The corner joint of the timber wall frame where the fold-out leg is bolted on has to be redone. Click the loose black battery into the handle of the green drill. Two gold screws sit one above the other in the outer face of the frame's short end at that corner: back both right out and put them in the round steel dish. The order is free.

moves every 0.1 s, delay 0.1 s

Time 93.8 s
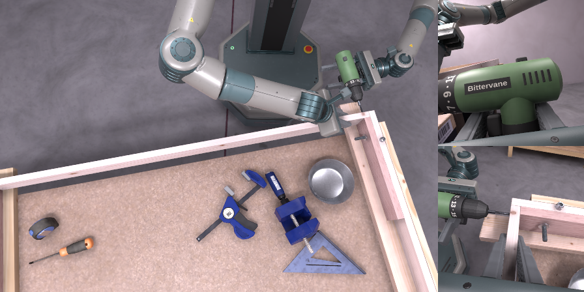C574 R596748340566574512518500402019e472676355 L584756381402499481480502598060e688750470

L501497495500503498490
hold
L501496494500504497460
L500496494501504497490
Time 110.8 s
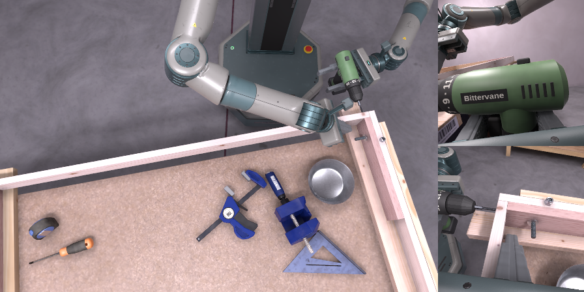C574 R597751334566574512518500402000e475681355 L583756378407499463463502593057e684752478

L510497487500483498500
L510497488500484498500
L509497489500486498500
L508497491500490499500
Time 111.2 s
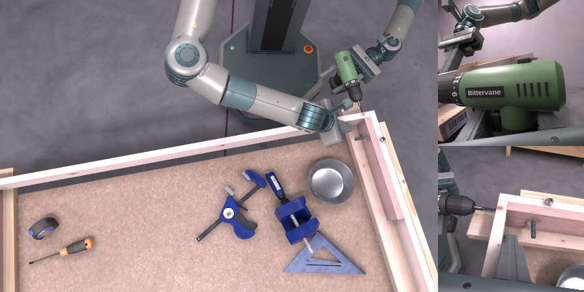C574 R597751334566574512518500402000e475681355 L585756375416499446446502584058e680752487

L506496493500493499500
hold
L503497495
hold
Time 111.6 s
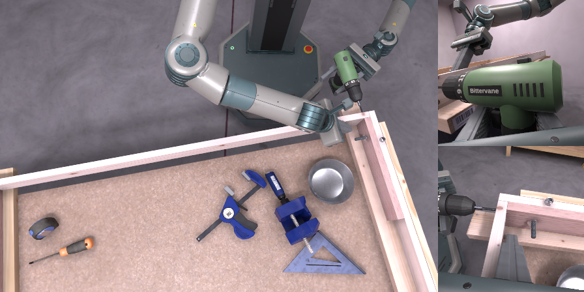C574 R597751334566574512518500402000e475681355 L587756373421499438438503579058e678752491

hold
hold
L504497494501498499500
L505497493501495499500
L508497492501491499500
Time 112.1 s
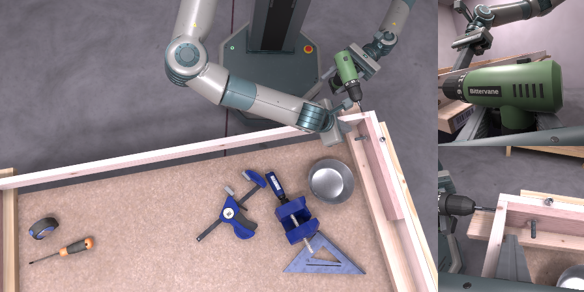C574 R597751334566574512518500402000e475681355 L587756373422499438438503578058e678752491

L510497491500487498500
L511497490500485498497
L511496490500484499500e537481477
L514496491500484500500e548477465
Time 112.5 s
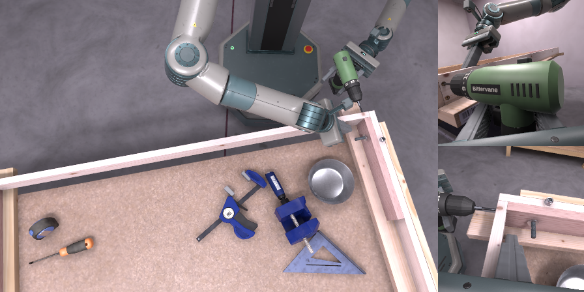C574 R597751334566574512518500402000e475681355 L588756372431500428428503569058e677751494

L518498491500483499500e539481470
L518499493500483499500e518492484
L515500495500484498500e499502498
L511499497500486498500e491506504
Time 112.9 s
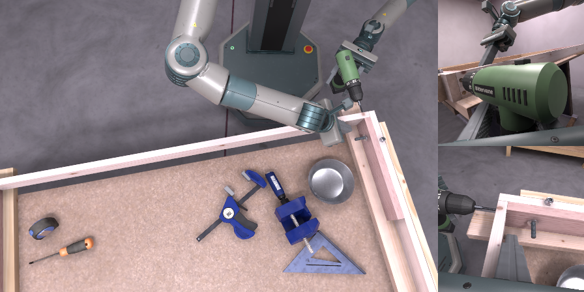C574 R597751334566574512518500402000e475681355 L593755370446499416416502554054e686746489

L508499499500489499500e492505503
L506498500500493499500e496503501
Le500501499
L501498502501498499503
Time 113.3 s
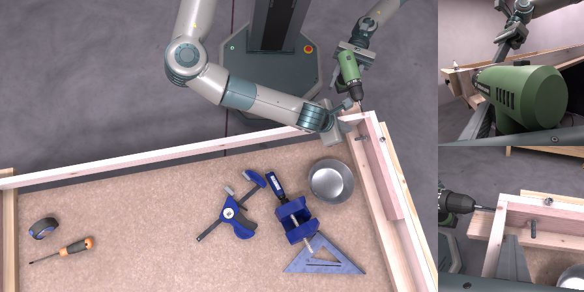C574 R597751334566574512518500402000e475681355 L596755368458499409409503542054e682749492

L500498502
hold
hold
hold
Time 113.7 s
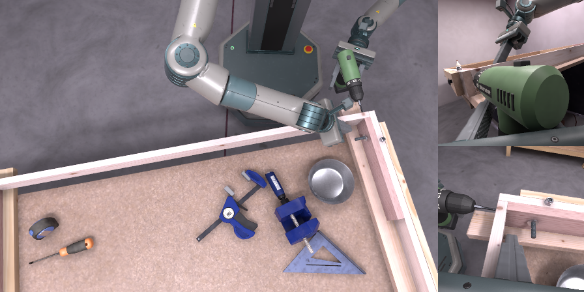C574 R597751334566574512518500402000e475681355 L596755368460499408408504540057e681749492

hold
L500499501
R499499504 L501499499
L501499498
R498499505 L501499497
L501499496
L501499495
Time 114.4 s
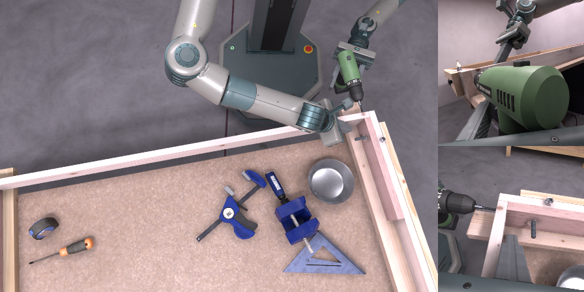C574 R597751334566574512518500402000e475681355 L596755368460498408408504540057e681749492

R498499506 L502499495
L502499495
L501499495
hold
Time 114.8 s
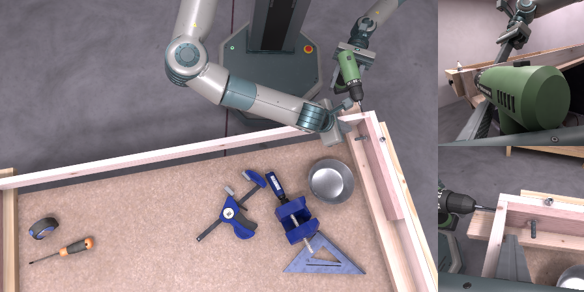C574 R597751334566574512518500402000e475681355 L597755367460498408408505539057e680750492

hold
hold
hold
L500499496503502500500
L499499496503504500500
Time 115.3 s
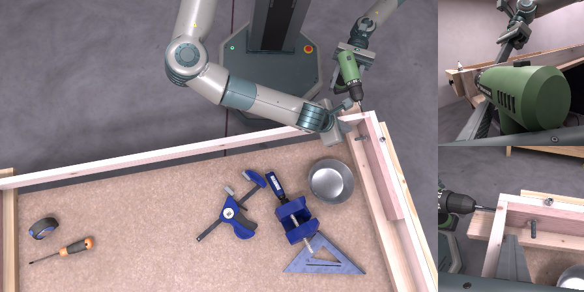C574 R597751334566574512518500402000e475681355 L596755367461498408408505539057e680750492

L496499497502508500500
L494499498502511500500
L493499498502511500497
L493499498503511500497
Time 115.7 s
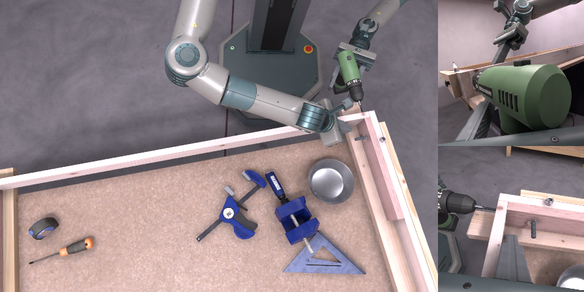C574 R597751334566574512518500402000e475681355 L595755368456498410410505544058e681749492

L495498498502509500500
L497498497
hold
hold
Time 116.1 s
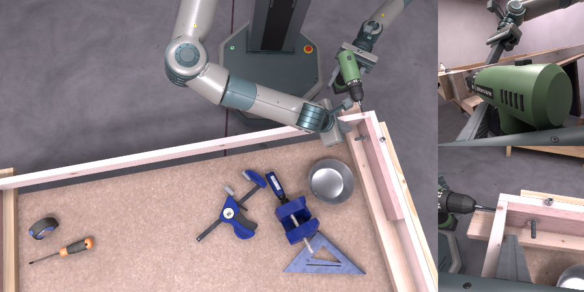C574 R597751334566574512518500402000e475681355 L594755368449498414414503551057e683748491

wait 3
L500498496
R498499507 L500498495
R498499508 L500498494
R497499510 L500498493
R497499511 L500498492
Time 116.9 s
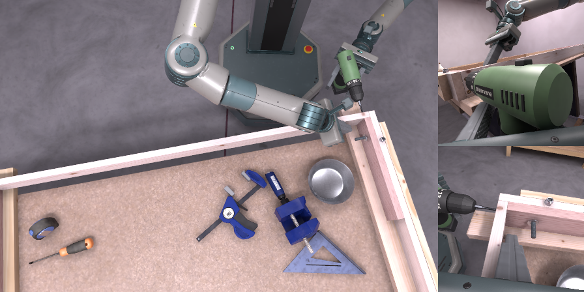C574 R597751334566574512518500402000e475681355 L593755368448498415415503552057e683748490

R497499512 L500498491
R497499513 L501497490
L501497490
L502497490502502500508
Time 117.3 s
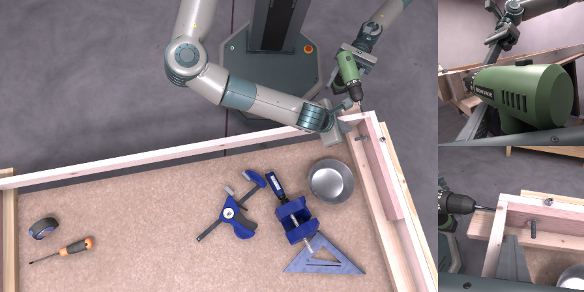C574 R597751334566574512518500402000e475681355 L593756368448498415415504552058e682749490

hold
hold
hold
hold
hold
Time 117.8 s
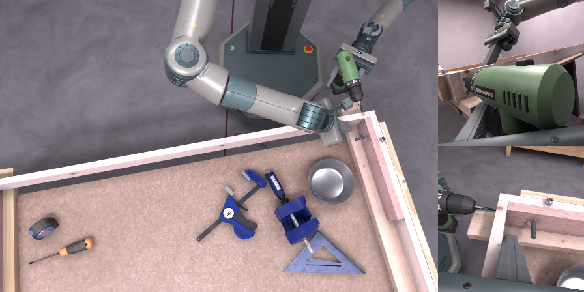C574 R597751334566574512518500402000e475681355 L593756368447498415415505553060e682749490

R497499514 L502497490
R496499515 L502497489
R496499517 L502496488
R496499518
R496499519 L503496487
R496499520 L503496487503502501490
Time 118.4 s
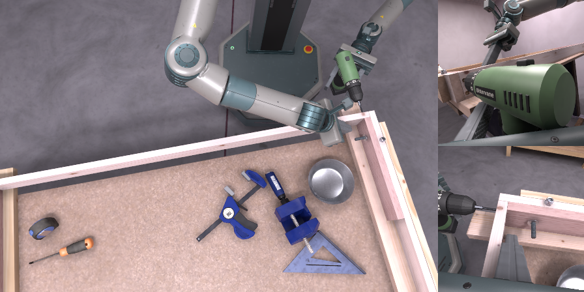C574 R597751334566574512518500402000e475681355 L593756367447498415415505552061e682749490

hold
hold
L504495486502501501460
L504495486502501501460
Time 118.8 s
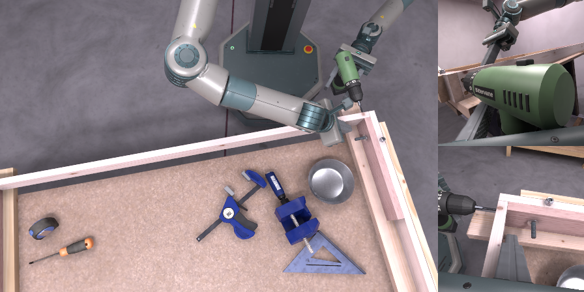C574 R597751334566574512518500402000e475681355 L592756367447498415415505553058e683749489

L504494485502501501460
L505494485502501501460
L505494485502501501460
L505494485502501500460
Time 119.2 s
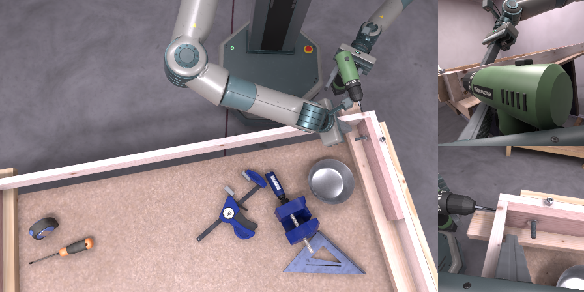C574 R597751334566574512518500402000e475681355 L592756368447498415415505553054e682749490

hold
hold
L505494484502502501460
L505494484502502501490
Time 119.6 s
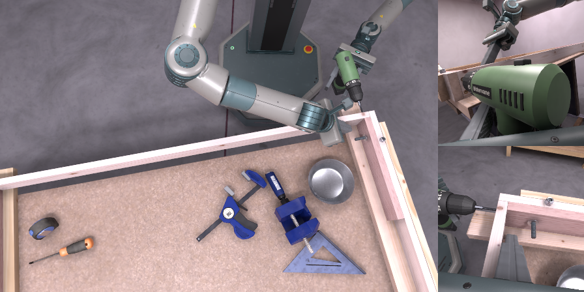C574 R597751334566574512518500402000e475681355 L592756368448498415415505552051e682749490

L505494484502502501490
L505494483502502500490
hold
hold
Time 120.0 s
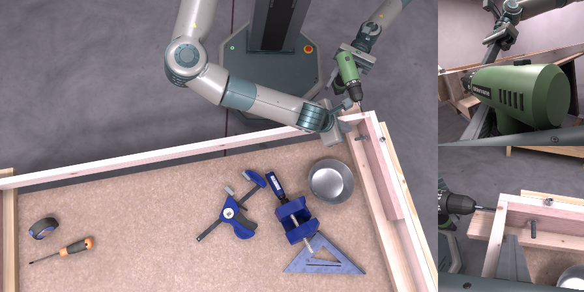C574 R597751334566574512518500402000e475681355 L592756368447498415415504553050e682749491

hold
hold
hold
R496499519 L505494484501501500510
R496499518 L505494485501501500506
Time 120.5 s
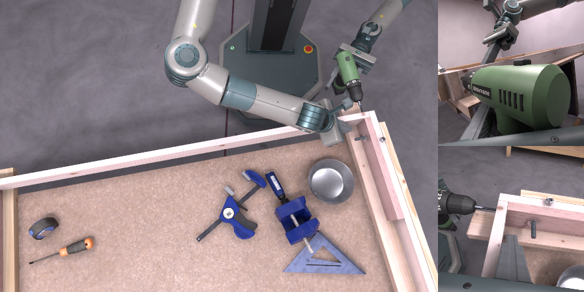C574 R597751334566574512518500402000e475681355 L592756368447498415415504553050e682749491

R496499517 L505494488502502500500
R497499514 L505495491
L506496492
R497499513
